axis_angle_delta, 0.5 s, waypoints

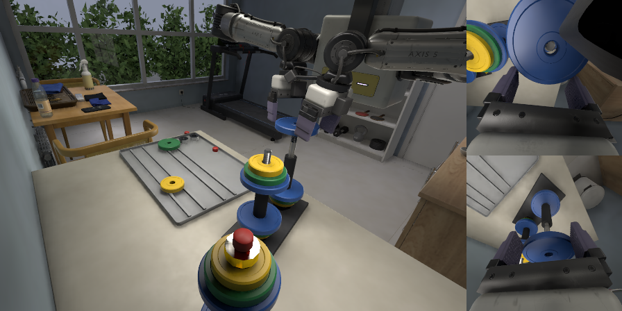R 457 35 276, 6 12 -99, -88 47 0, 84. L 485 136 278, 0 -14 -99, -100 8 -1, 83. Base. Camera 977 397 479, -59 -65 -48, -76 65 6

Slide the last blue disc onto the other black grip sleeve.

right position: 0.1 1.0 -0.6; rotation: 0.83 -0.41 0.38 2.3; gripper: 7.9
left position: -0.3 -1.0 -0.7; rotation: -0.86 0.18 -0.48 2.3; gripper: 8.0
base: 0.0 0.0 0.0
